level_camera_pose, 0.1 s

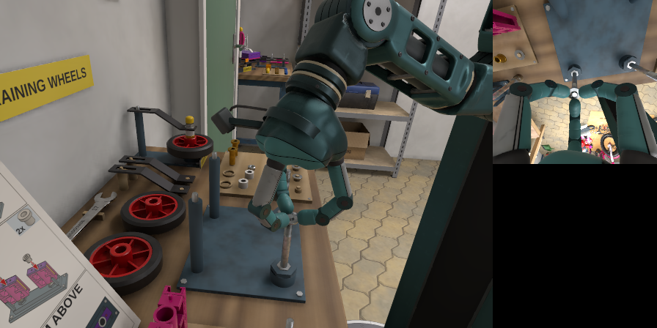R 66 235 329, 0 100 0, 72 0 70, 16, tips 0 -18 136, 14 8 137, -13 8 137. Base. Camera 329, 2 43 90, 100 -4 0
R516559332500600500572500570016t500500500i500500500m500500500 B500500500

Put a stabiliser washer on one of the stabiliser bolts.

R516563332500600500572500570001t500503498i495497497m505497497
